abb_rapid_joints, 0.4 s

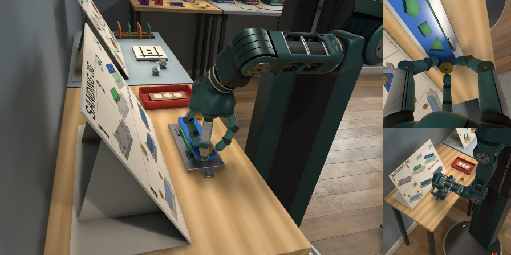R joints 70 -6 99 -36 -77 -113, 120 -295 54, 0 1 -100, 70 72 1, 42, tips 0 -30 152, 25 14 152, -26 15 152. Torso joints 835. Base. Camera 673 -388 432, -86 8 -51, 5 100 9
MoveAbsJ [70.4,-5.9,99.1,-36.0,-76.6,-112.9], vmax, fine, tool0;
g_MoveTo 42.3;
Set_thumb [0.0,-29.7,152.0];
Set_index [25.1,14.5,151.6];
Set_middle [-25.6,14.8,152.0];
Set_torso [834.8];
Set_base [0.0,0.0,0.0];

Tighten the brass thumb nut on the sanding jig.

MoveAbsJ [78.7,-11.5,104.2,-12.8,-54.5,-159.8], vmax, fine, tool0;
g_MoveTo 34.6;
Set_thumb [0.0,-23.4,152.5];
Set_index [20.4,12.0,152.2];
Set_middle [-20.7,11.6,152.4];
